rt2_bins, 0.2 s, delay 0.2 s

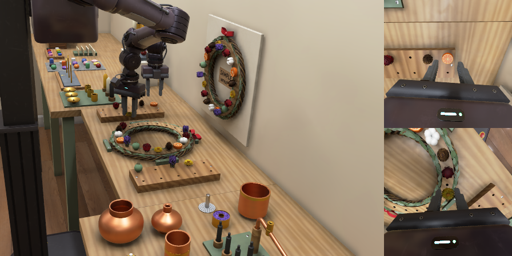R 279 116 80, 0 0 -100, -71 71 0, 30. L 436 307 86, 0 0 -100, 100 -8 0, 44. Base. Camera -73 -1307 664, 37 84 -40, 93 -37 7

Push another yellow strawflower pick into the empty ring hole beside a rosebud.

0 128 128 127 128 128 128 255 128 128 128 128 128 128 153 128 128 128
